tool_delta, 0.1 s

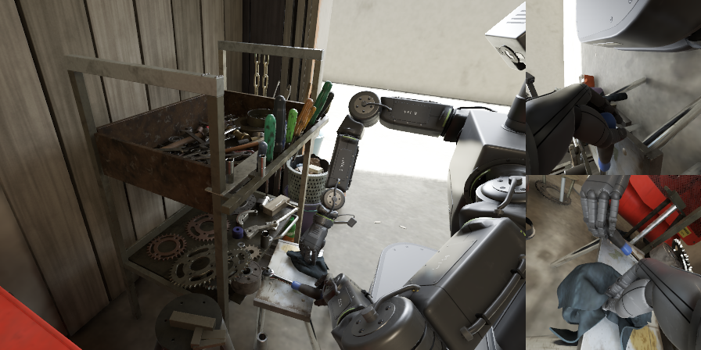R 182 668 676, 0 100 0, -62 0 -78, 0, tips 13 33 105, 18 44 106, 5 42 105, -11 38 102, -24 40 92. L 179 668 534, -48 82 32, -68 -12 -73, 7, tips 14 -28 104, 17 -47 105, 3 -48 106, -11 -53 103, -23 -52 92. Camera 921, 2 48 88, 100 -4 0

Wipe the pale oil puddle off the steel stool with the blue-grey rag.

R500498504501500500500t505535480i498480490m500492496r500500500l500500500 L500500500500500500499t499499500i500500500m500500500r500501500l500501500
